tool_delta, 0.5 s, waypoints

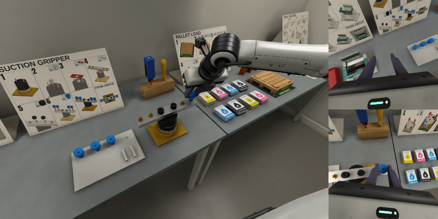R 111 357 468, -12 86 49, 97 0 24, 32. L -513 310 144, -13 84 53, 97 0 24, 55. Base. Camera 522, 0 69 72, 100 0 0

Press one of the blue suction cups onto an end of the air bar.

R493501511500499500469 L500500501 B500500500
